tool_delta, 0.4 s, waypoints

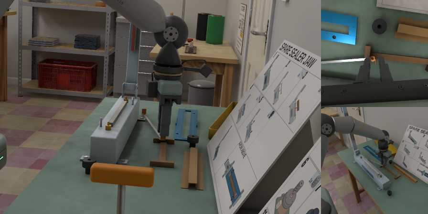R 30 320 1118, 0 100 0, 18 0 -98, 18. Base. Camera 360, 2 23 97, 100 -7 0

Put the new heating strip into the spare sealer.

R500501504499500500482 B500500500
